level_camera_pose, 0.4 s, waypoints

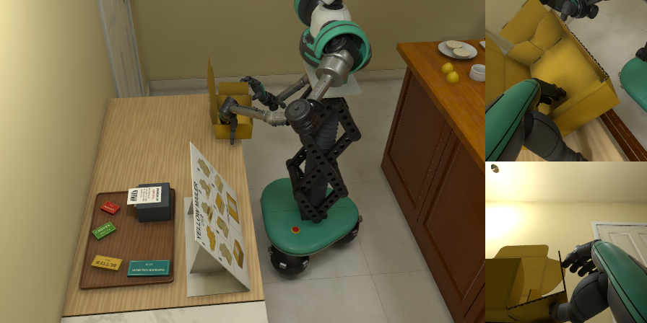R 19 1202 1853, -76 -17 -63, -1 -96 27, 57, tips 14 10 125, 21 82 126, 4 83 125, -13 83 122, -27 85 109. L -39 1226 1563, -1 100 -6, 1 -6 -100, 96, tips 15 12 123, 21 -104 125, 4 -106 126, -13 -107 121, -28 -104 102. Base. Camera 2126, 0 66 75, 100 0 0
R505800713424483437499404527057t500500500i500500500m500500500r500500500l500500500 L490806641499600494501494400096t500500500i500500500m500500500r500500500l500500500 B500500500

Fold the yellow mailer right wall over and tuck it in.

R503796709425503434500400496057t500501500i500500499l500499500 L491808640500600491501491400096i500498500m499503501l500500499
